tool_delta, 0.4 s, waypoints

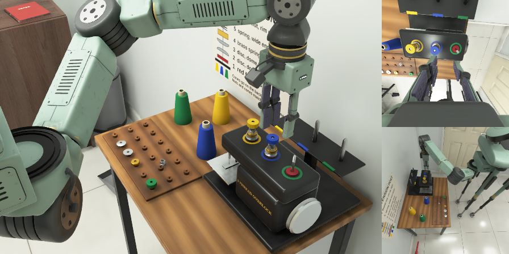R 156 461 629, 1 100 0, 56 0 -83, 36. Base. Camera 715, -2 59 80, 100 3 0

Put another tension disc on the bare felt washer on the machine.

R463408492500499495500 B500500500
